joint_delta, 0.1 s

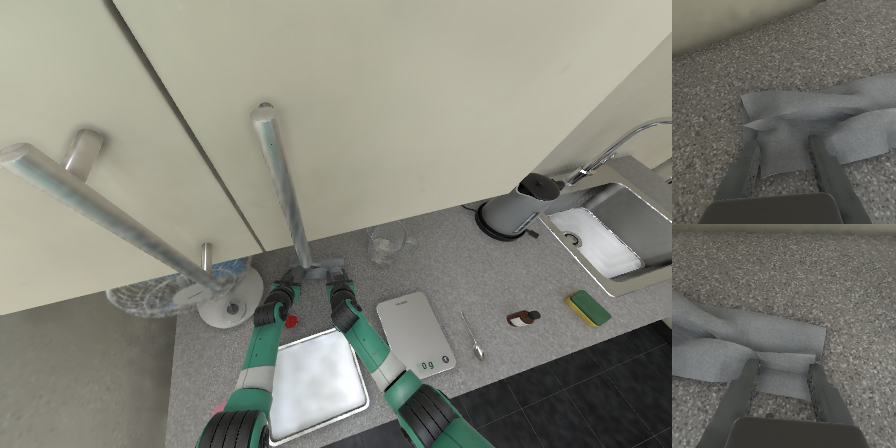R joints -20 24 54 -29 -40 43, 525 -92 16, 70 -8 -71, -12 -99 0, 40. L joints -13 38 28 19 -23 -25, 561 38 16, 65 -28 -71, -39 -92 0, 40. Torso joints 527. Base. Camera 267 -19 760, 51 -15 -85, -27 -96 0

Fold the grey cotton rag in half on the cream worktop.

R512483524516495477501 L514499498519494473501 B500500500
